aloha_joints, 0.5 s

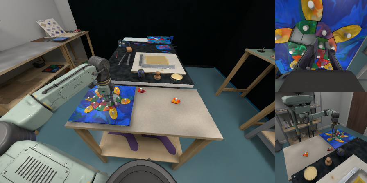R joints -83 98 79 109 -101 -97 57, 637 216 41, 0 0 -100, -99 -10 0, 21. Torso joints 618. Base. Camera 239 7 495, 74 6 -67, 9 -100 0
[-1.449, 1.714, 1.387, 1.900, -1.764, -1.695, 0.991, 0.17, 0.618, 0.000, 0.000, 0.000]

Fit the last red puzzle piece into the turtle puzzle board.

[-1.444, 1.748, 1.365, 1.882, -1.801, -1.707, 0.995, 0.17, 0.618, 0.000, 0.000, 0.000]
